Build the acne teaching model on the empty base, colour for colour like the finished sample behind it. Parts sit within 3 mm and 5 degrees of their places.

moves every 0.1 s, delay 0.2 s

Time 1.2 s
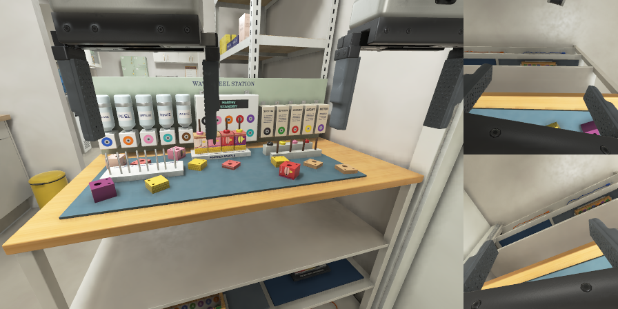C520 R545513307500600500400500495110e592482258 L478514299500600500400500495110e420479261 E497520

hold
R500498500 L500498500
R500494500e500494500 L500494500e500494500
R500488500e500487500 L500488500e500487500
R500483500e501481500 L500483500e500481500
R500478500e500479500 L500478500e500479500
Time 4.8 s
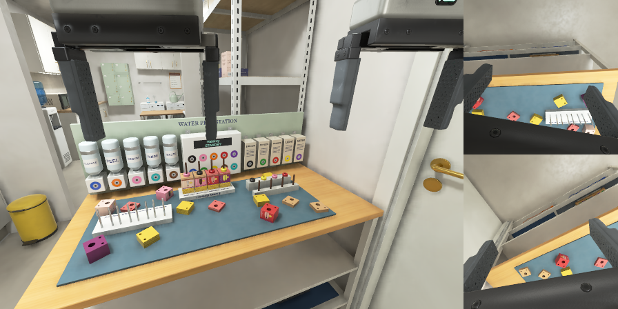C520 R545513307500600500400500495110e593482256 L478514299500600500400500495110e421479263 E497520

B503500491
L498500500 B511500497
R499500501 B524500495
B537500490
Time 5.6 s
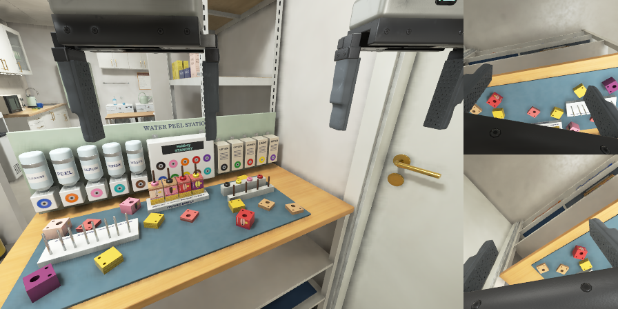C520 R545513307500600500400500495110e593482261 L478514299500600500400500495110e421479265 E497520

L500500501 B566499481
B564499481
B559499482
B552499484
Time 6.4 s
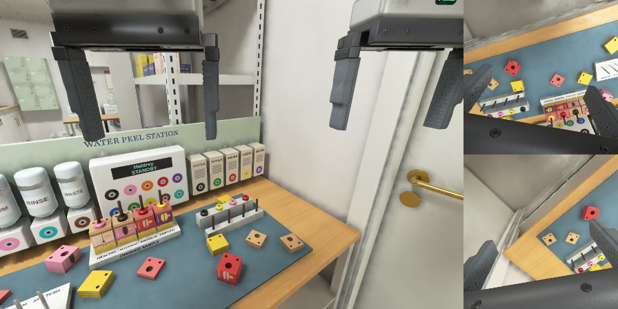C520 R545513307500600500400500495110e593482258 L478514299500600500400500495110e420479260 E497520

hold
hold
hold
hold
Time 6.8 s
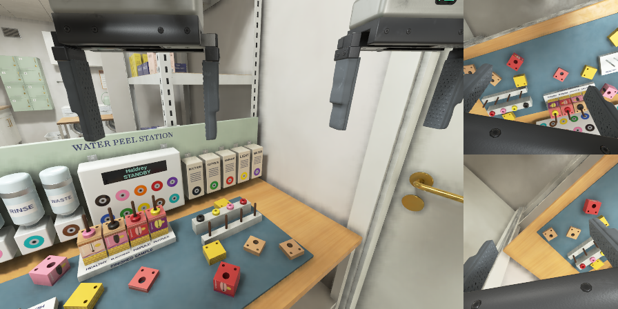C520 R545513307500600500400500495110e592482258 L478514299500600500400500495110e420479261 E497520

hold
hold
E502503
E511521
E525550
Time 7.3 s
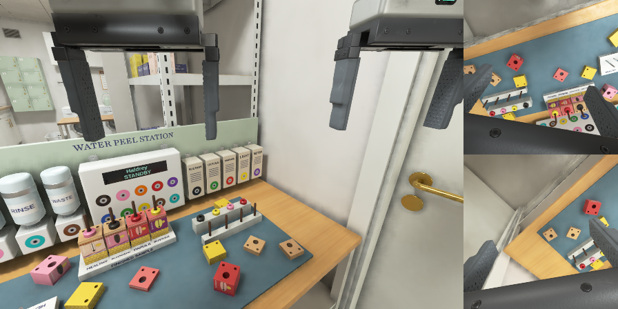C520 R545513307500600500400500495110e592482258 L478514299500600500400500495110e420479261 E497520

E539576
E544585
E537571
hold
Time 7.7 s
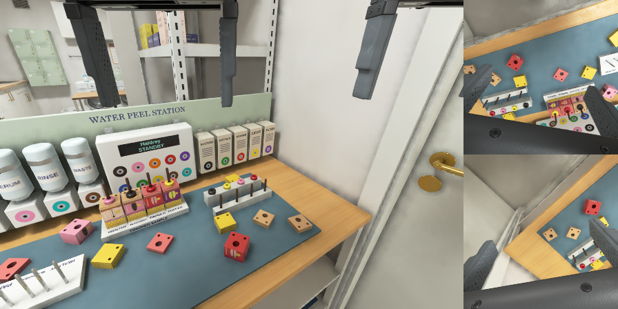C532 R553508302500600500400500506110e595478249 L486509302500600500400500506110e425474270 E503532

hold
hold
hold
hold
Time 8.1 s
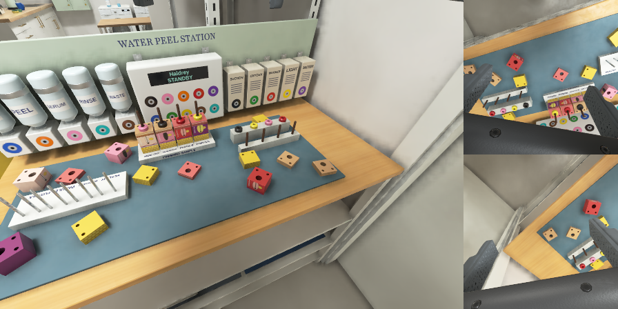C543 R561504297500600500401500516110e597473240 L494505305500600500401500516110e429470279 E509543

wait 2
B500500502
B500500507
B500500515
B500500523
B500500532
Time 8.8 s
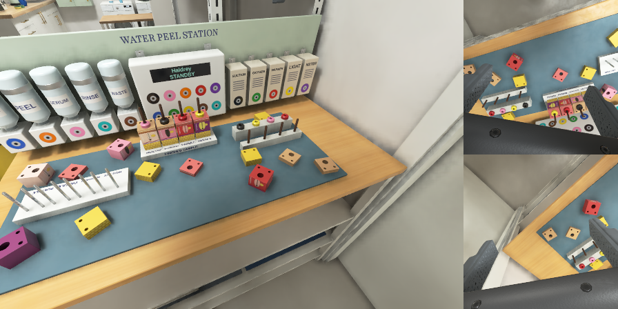C544 R561504297500600500401500516110e597473241 L494505305500600500401500516110e429470279 E509543

L499500500 B500500540
R499500501 B500500548
B500500554
B500500561
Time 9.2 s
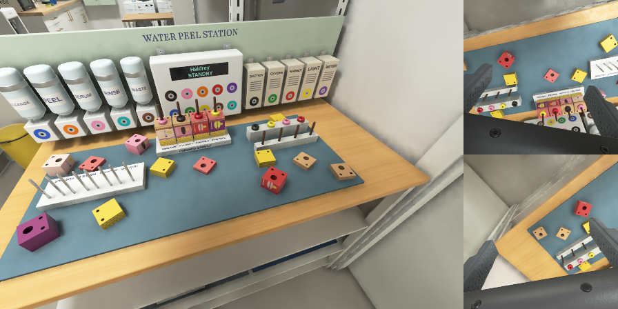C544 R561504297500600500401500516110e596473242 L494505305500600500401500516110e428470278 E509543

B500500566
B500500572
B500500576
R499500500 L499500500 B500500579
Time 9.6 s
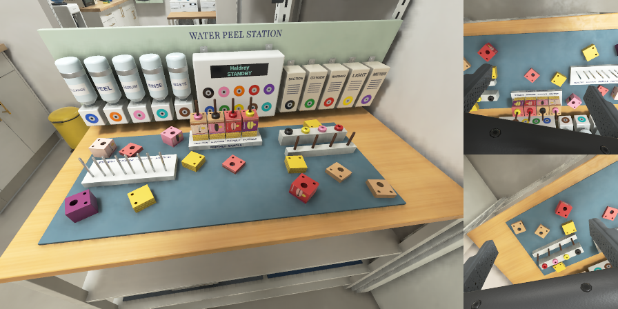C544 R561504298500600500401500516110e596473243 L494505305500600500401500516110e428470278 E509543

B500500581
B500500584
B500500585
B500500584
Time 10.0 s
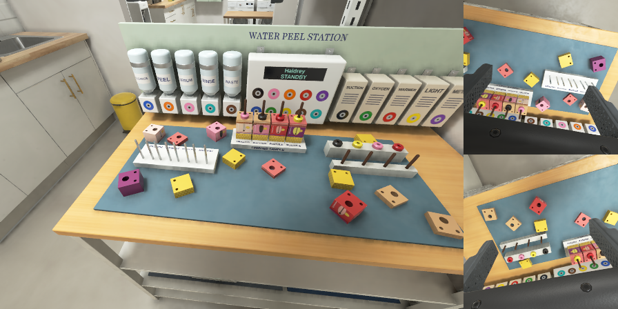C544 R561504298500600500401500516110e596473243 L494505305500600500401500516110e427470277 E509543

B500500583
B500500582
B500500579
B500500576
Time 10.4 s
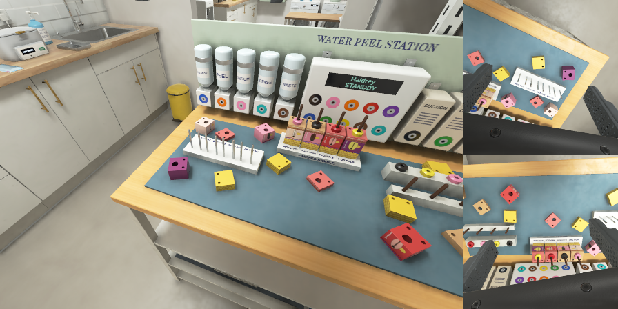C544 R561504298500600500401500516110e597473240 L494505305500600500401500516110e429470279 E509543

B500500571
B500500566
B500500560
B500500554
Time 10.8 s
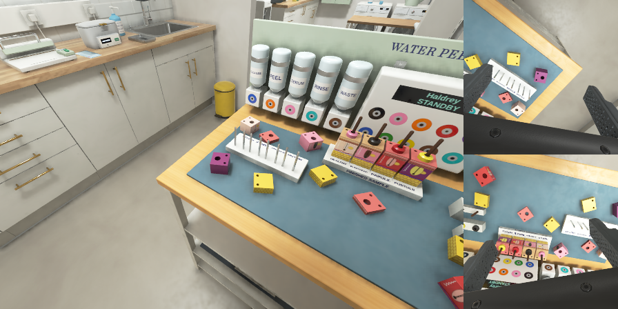C544 R561504298500600500401500516110e597473240 L494505305500600500401500516110e429470279 E509543

L501500500 B500500547
R501500499 B500500540
B500500532
B500500523
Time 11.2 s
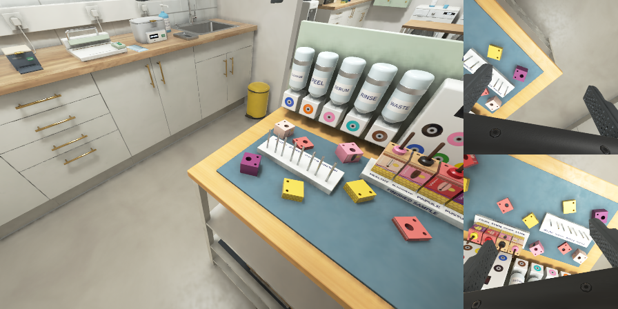C544 R561504298500600500401500516110e597473241 L494505305500600500401500516110e428470279 E509543

B500500515
R501500500 L501500500
hold
hold
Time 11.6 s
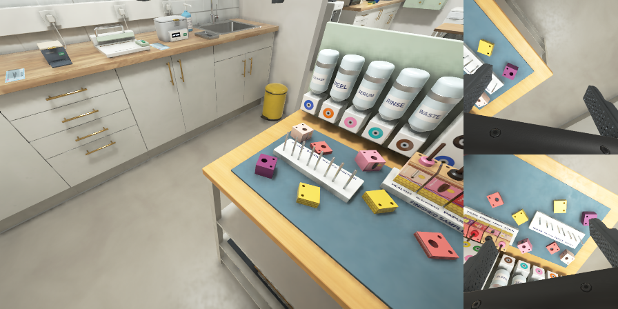C544 R561504297500600500401500516110e597473240 L494505305500600500401500516110e429470280 E509543

hold
hold
E500499
E500487
E500462
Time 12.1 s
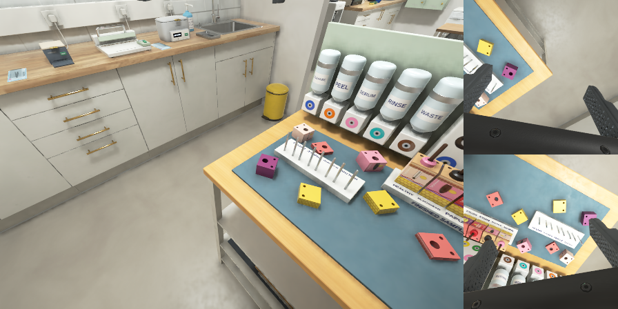C544 R561504297500600500401500516110e597473240 L494505305500600500401500516110e429470280 E509543

E500429
E484412
E435434
E389463
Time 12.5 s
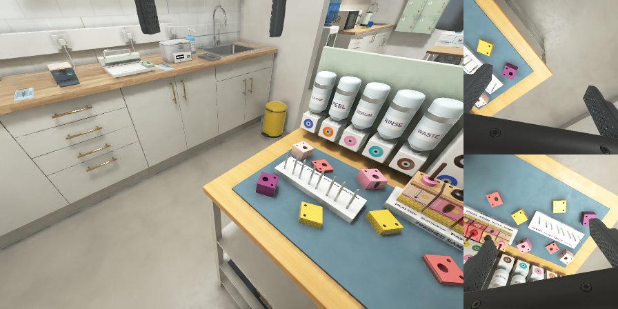C536 R561506296500600500401500516110e597476239 L494508303500600500401500516110e429473278 E509536

E374502
E412551
E454582
E484587
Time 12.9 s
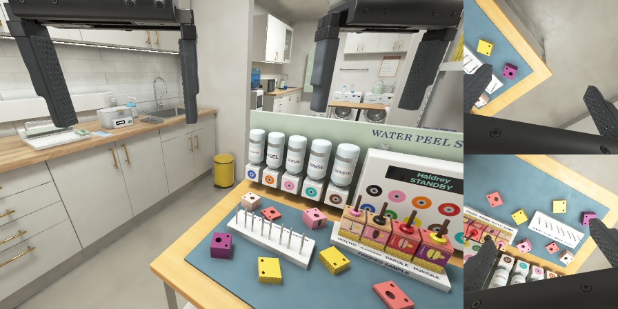C525 R528511314500600500403500475110e584480276 L464512294500600500403500475110e415477245 E486525

E495563
hold
hold
hold
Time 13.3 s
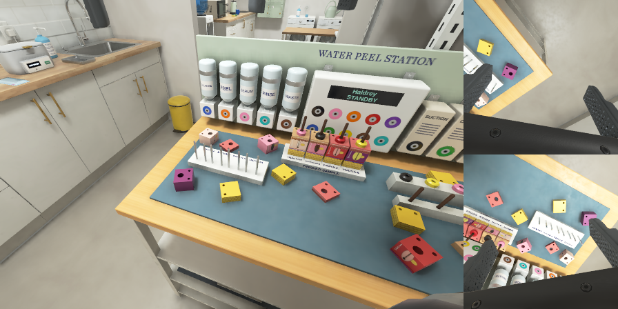C544 R520504319500600500406500466110e579473286 L458505293500600500406500466110e414470239 E480543

hold
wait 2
R500501500500500500460
R501508501500500500460e504506506
R503517502500501500466e509512511
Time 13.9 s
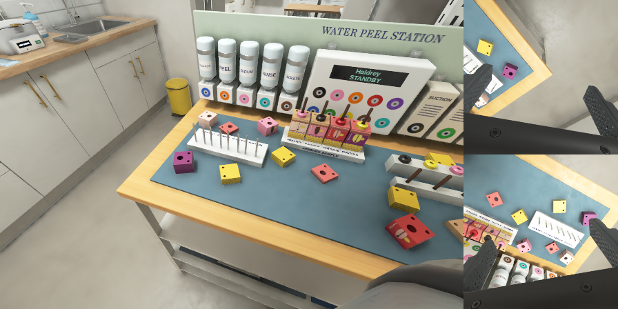C545 R520503319500600500406500466110e579473287 L458504293500600500406500466110e414469240 E480545

R507532504500502500500
R512545505500503500500e522525514
R518553506500505500500
R524554505500506500500e531535510
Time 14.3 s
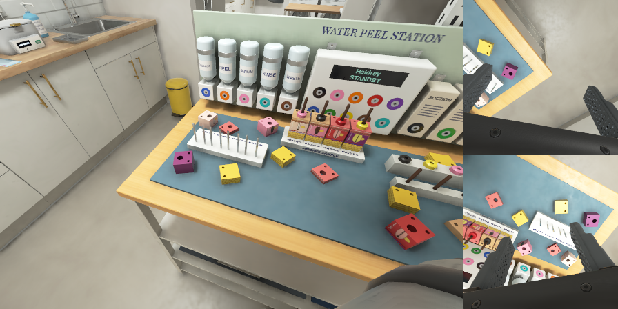C545 R522513320500600500405500468068e586480292 L458504293500600500406500466110e414469240 E480545

R531552503500508500500e535540506
R536549501500509500500e537541498
R540546500500510500500e537544492
R543543499500510500500e536551488
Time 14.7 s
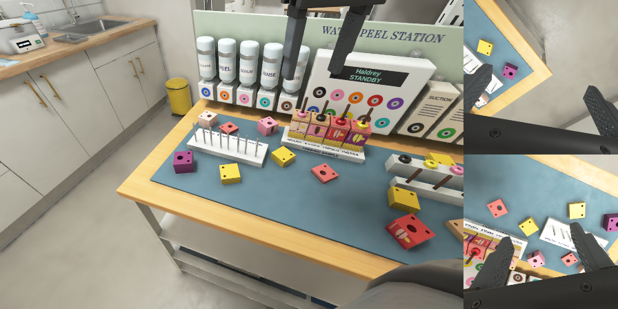C545 R533536322500600500403500478068e600496294 L458504293500600500406500466110e414469240 E480545

R547540498500511500500
R549537497500512500500
R550535496500513500500
R551533495500513499500
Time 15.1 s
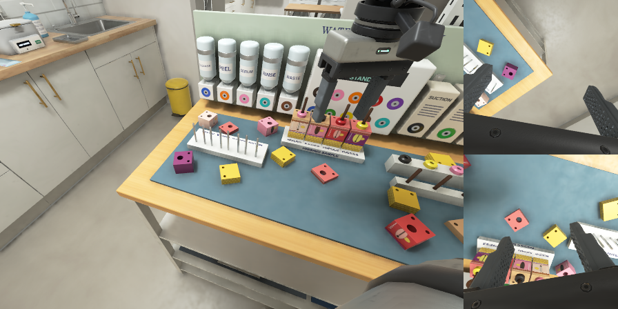C545 R552554321500600500400500493068e615519286 L458504293500600500406500466110e414469240 E480545

R552532494499513499500e516550460
R553532494499513500500e511538456
R554532493500513499500e510524450
R553533493500513499500e507510452
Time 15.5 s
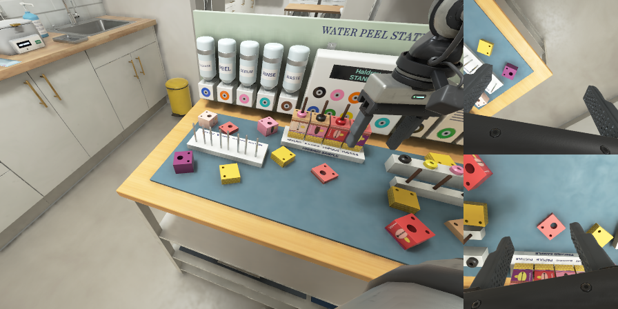C545 R573568319499600500401499512068e622541269 L458505293500600500406500466110e413469240 E480545

R550535493500512499500e505497455
R547538493500512499500e503491461
R540540493500510499500
R532541494501508500500
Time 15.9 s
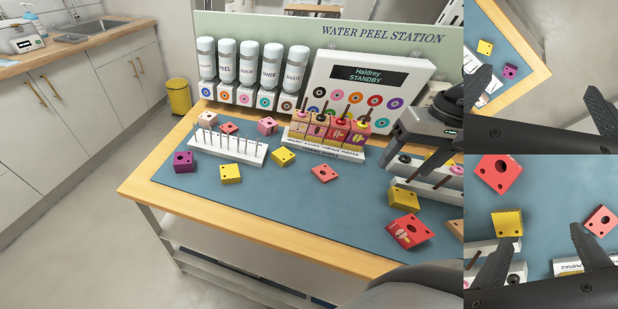C545 R595583316500600500405500531068e624541250 L458504293500600500406500466110e414469240 E480545

R519533496501506500500
R509522498
R503511499
hold
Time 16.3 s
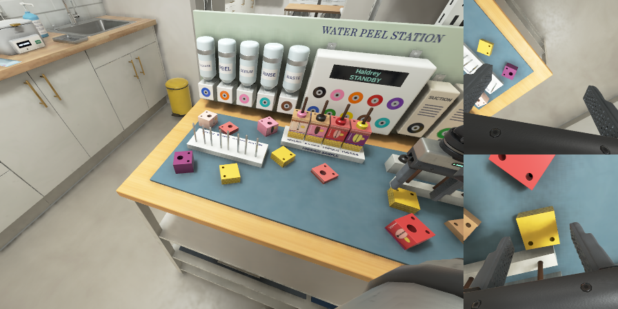C545 R606598314500600500409500541068e624541244 L458504293500600500406500466110e413469240 E480545

hold
hold
hold
R500509501e500502501
R499518502e500502504
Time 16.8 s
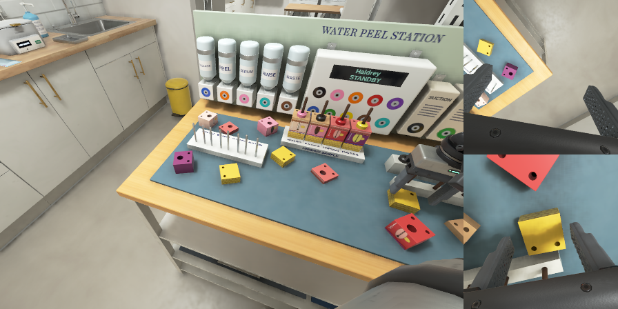C545 R607600313500600500409500541068e624541243 L458504293500600500406500466110e414469240 E480545

R500520501e500501503
R500515500e500500502
R500509500e500500501
R500503500500501500478e500500501
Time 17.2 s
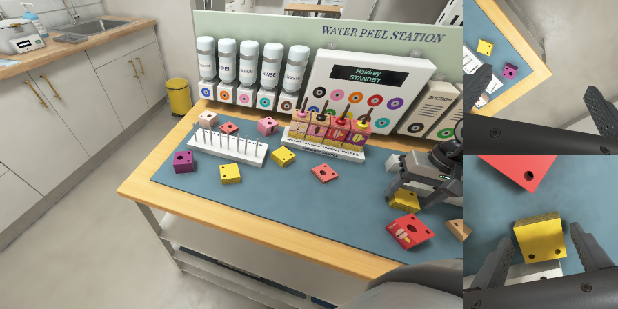C545 R607606314500600500409500541068e624541244 L458504293500600500406500466110e414469240 E480545

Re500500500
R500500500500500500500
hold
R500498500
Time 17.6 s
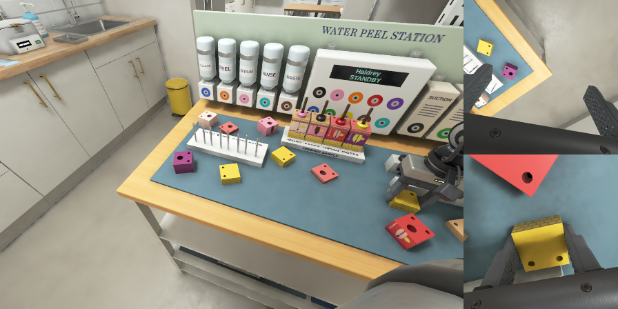C545 R607608314500600500409500542051e624541244 L458504293500600500406500466110e414469240 E480545

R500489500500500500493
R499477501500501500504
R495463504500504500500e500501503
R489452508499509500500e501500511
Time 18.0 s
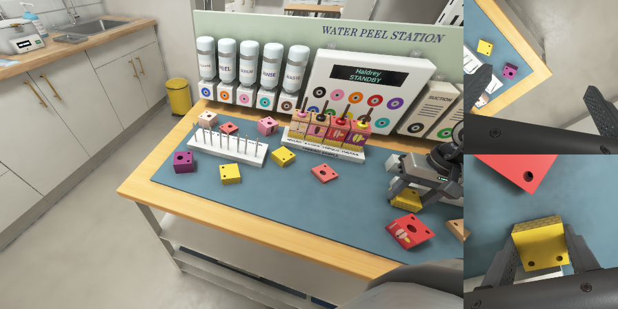C545 R607603314500600500409500542051e624541244 L458504293500600500406500466110e414469240 E480545

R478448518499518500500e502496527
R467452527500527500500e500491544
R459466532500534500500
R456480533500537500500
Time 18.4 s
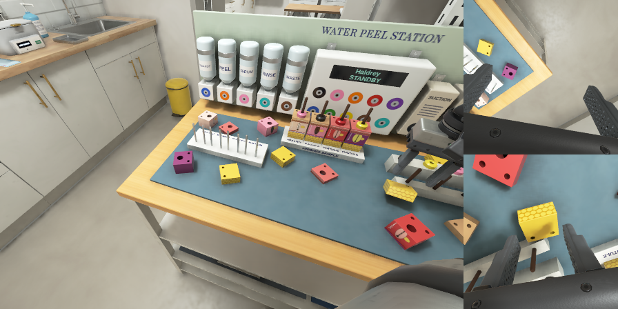C545 R598583321500600500422500563045e624540255 L458504293500600500406500466110e414469240 E480545

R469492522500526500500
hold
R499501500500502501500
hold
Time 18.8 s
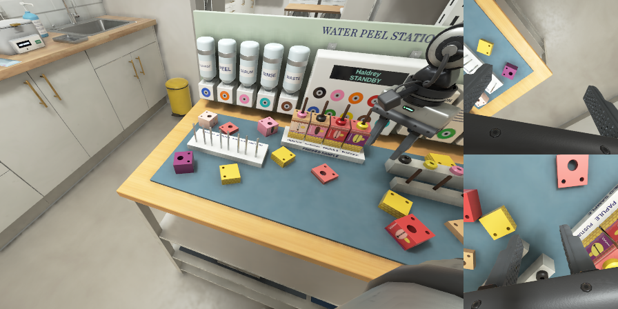C545 R586577330501600500449501586045e622534269 L458505293500600500406500466110e414469239 E480545

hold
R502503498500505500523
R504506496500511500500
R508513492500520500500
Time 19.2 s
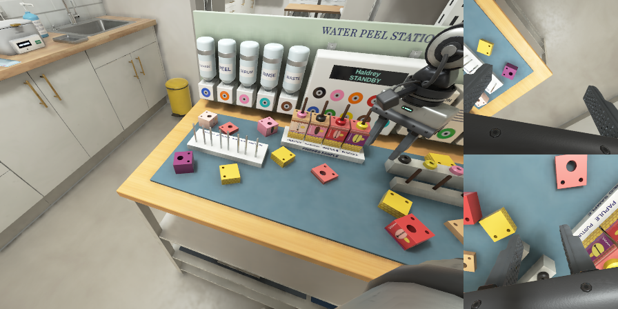C545 R586578330500600500452500588053e623535269 L458505293500600500406500466110e414469240 E480545

R511519488500528500500
R513524485500533500500
R513526484500535500500e503507477
R513524484500536500500e502509477
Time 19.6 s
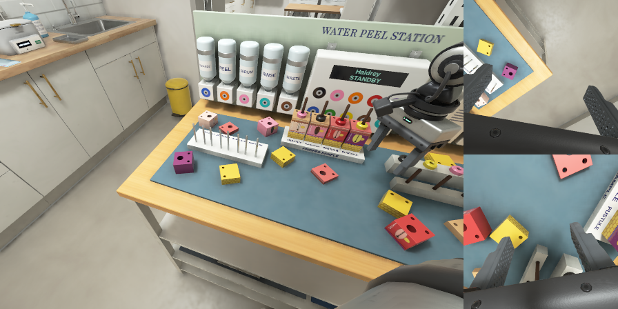C545 R590585325500600500487500599068e624536262 L458504293500600500406500466110e413469240 E480545

R513520484500536500500
R512514484500536500500
R511509483500535500500
R510507486501531500500e499506480
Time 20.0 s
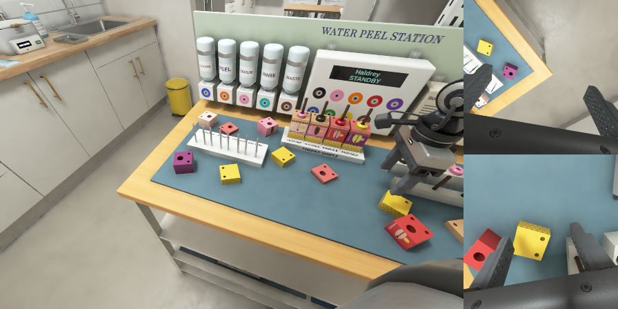C545 R595594318500600499539501592068e624539252 L458505293500600500406500466110e413469240 E480545

R508508488500526500500e499506484
R505510492500516500500e499504490
R503511496500508499500
R501508499
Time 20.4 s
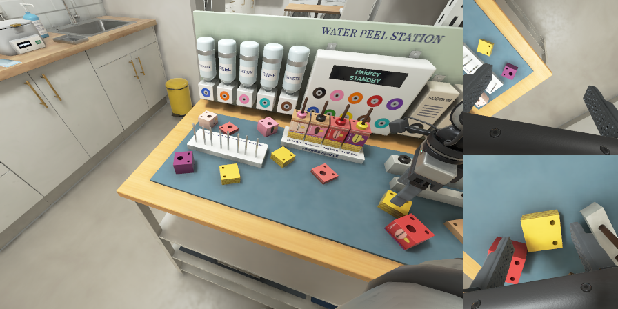C545 R599598313500600500570500571068e624541245 L458505293500600500406500466110e413469240 E480545

hold
hold
hold
R503504498
R505510497
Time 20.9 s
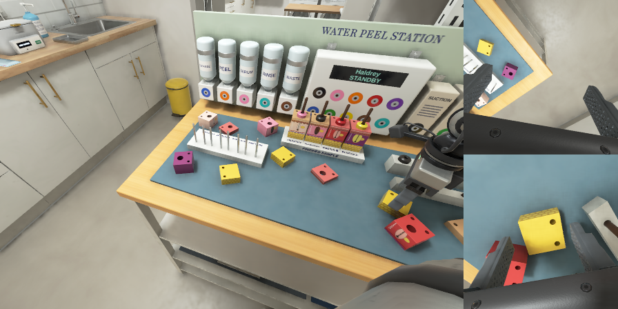C545 R599600313500600500572499570068e624541245 L458505293500600500406500466110e413469240 E480545

R504514497
R501516499
R500515500
R500512500
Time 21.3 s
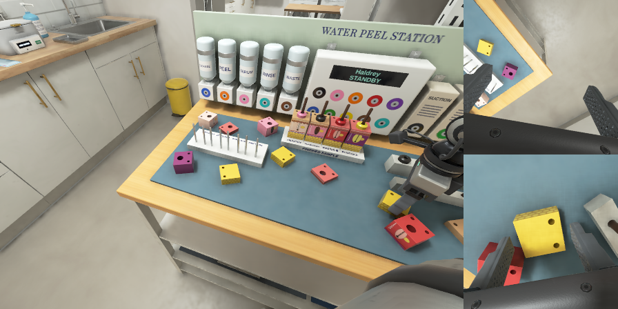C545 R600604312500600500572500570068e624540244 L458505293500600500406500466110e413469240 E480545

R500506500
R500502500499500501478
Re500503499
R500500500500500500500
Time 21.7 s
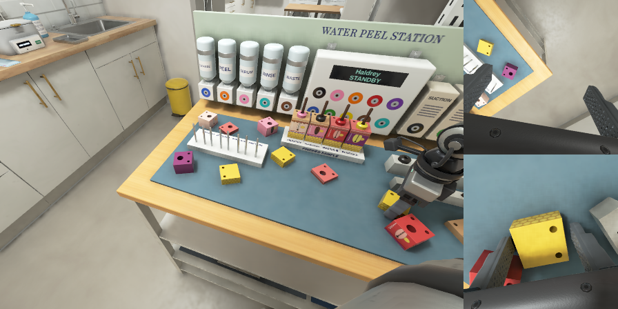C545 R600608312500600500572500570066e624540245 L458505293500600500406500466110e413469240 E480545

hold
R500498500
R500489500500500500493
R499477500500500500504
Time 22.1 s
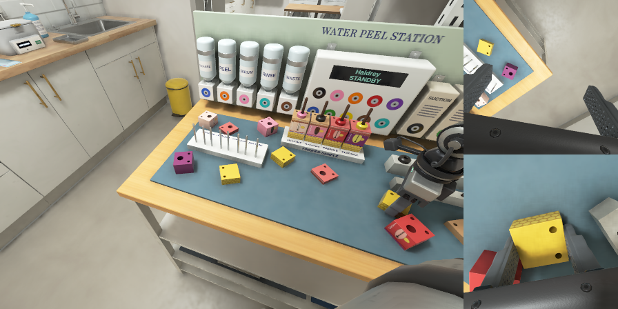C545 R600608312500600500572500570051e624541245 L458505293500600500406500466110e413469240 E480545

R497462502500502500500e500501499
R493451506500505500500e500503508
R481447515500513500500
R467451525499522500500
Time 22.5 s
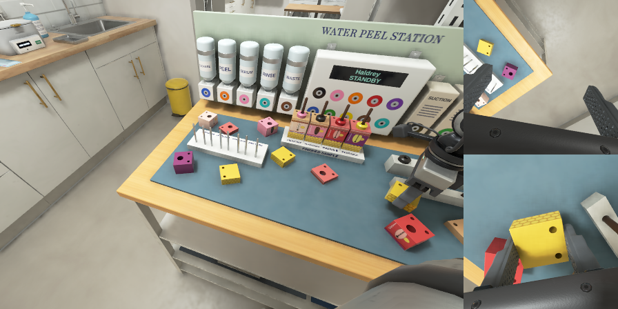C545 R599593313500600500574500567051e624541245 L458505293500600500406500466110e413469240 E480545

R454466533499531500500
R446482538500536500500
R442493538500539500500
R441498537500540500500
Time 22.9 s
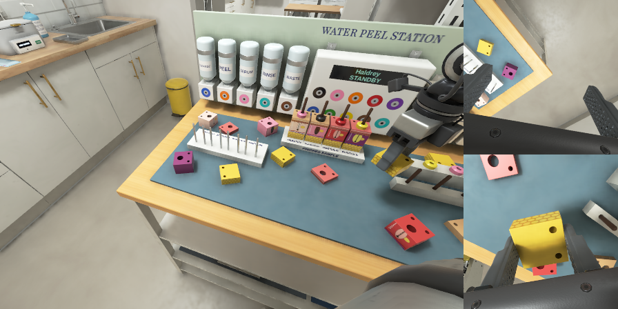C545 R581578326500600499595500532051e623534268 L458504293500600500406500466110e414469240 E480545

R440501535501540500500
R439501534501539500500e464480556
R439500533501539500500e459481552
R439499532501540500500
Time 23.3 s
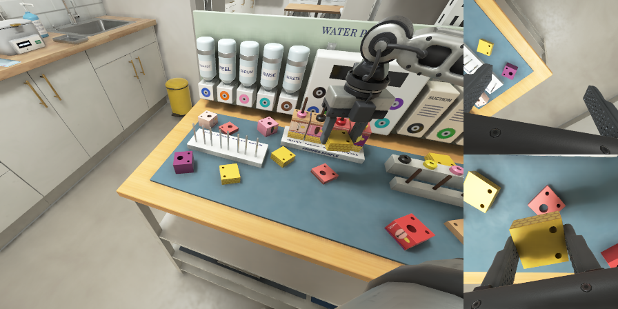C545 R559578339500600499598499483051e614528288 L458504293500600500406500466110e414469240 E480545

R437500529501540501500
R436500529501540501500
R436500527500539500500
R436501526500539500500
